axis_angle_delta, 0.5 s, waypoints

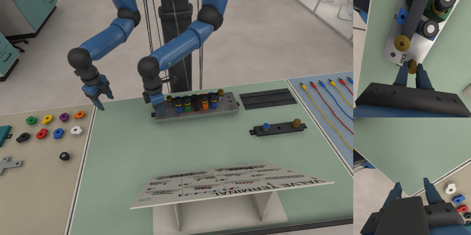R 337 -329 87, 0 0 -100, 92 -40 0, 60. L 384 -91 64, 0 0 -100, 94 34 0, 24. Base. Camera 870 24 659, -60 -5 -80, 1 100 -7

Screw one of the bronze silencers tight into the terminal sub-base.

right position: -0.1 0.0 0.0; rotation: -0.12 -0.18 0.98 0.1
left position: -0.2 0.2 0.0; rotation: 0.00 0.00 -1.00 68.6; gripper: 1.3
base: 0.0 0.0 0.0
